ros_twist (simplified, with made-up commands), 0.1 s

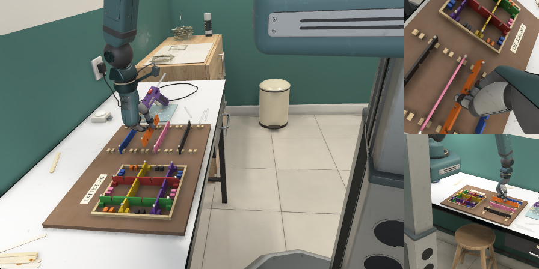R 542 -65 820, 4 -60 -80, -4 80 -60, 0, tips 38 47 120, 21 49 122, 6 40 64. Base. Camera 38 565 1219, 39 -78 -50, -91 -40 -8

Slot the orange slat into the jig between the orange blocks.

twist: {linear: {x: -0.033, y: 0.121, z: 0.078}, angular: {x: 0.00, y: 0.00, z: 0.00}}
gripper: {position: 0.000}
thumb: {thumb_x: 0.000, thumb_y: 0.000, thumb_z: 0.000}
index: {index_x: 0.000, index_y: 0.000, index_z: 0.000}
middle: {middle_x: 0.000, middle_y: 0.000, middle_z: 0.000}
cmd_vel: {linear: {x: 0.000, y: 0.000}, angular: {z: 0.00}}
